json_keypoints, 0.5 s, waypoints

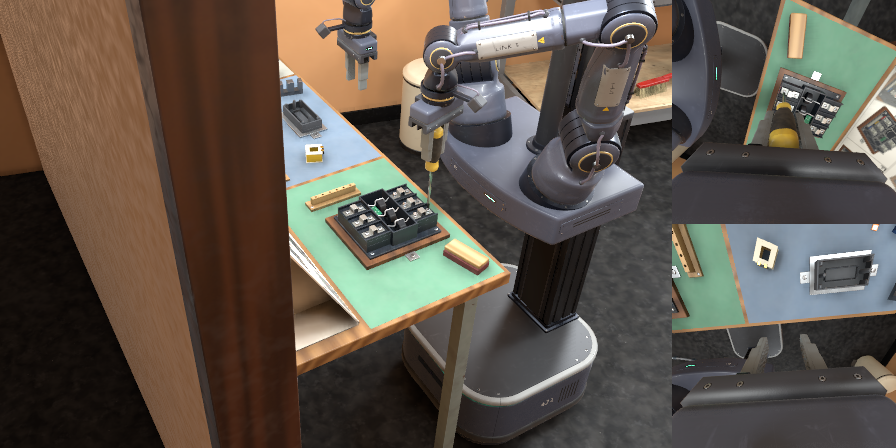R 339 -290 1028, 0 0 -100, 0 -100 0, 45. L 383 95 1066, 0 0 -100, 96 26 0, 29. Base. Camera 1146 1092 1915, -36 -67 -64, -88 48 0
{"right": {"points": [339.5, -290.4, 1147.8, 339.2, -257.4, 1027.9, 339.5, -322.9, 1027.8]}, "left": {"points": [383.7, 94.6, 1186.0, 406.9, 101.1, 1065.9, 359.7, 88.2, 1066.0]}, "base": [0.0, 0.0, 0.000]}

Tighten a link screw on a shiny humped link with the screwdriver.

{"right": {"points": [339.5, -290.5, 1147.8, 339.3, -257.4, 1027.9, 339.5, -322.9, 1027.7]}, "left": {"points": [383.8, 94.3, 1178.4, 393.5, 94.3, 1058.3, 373.2, 94.8, 1058.4]}}
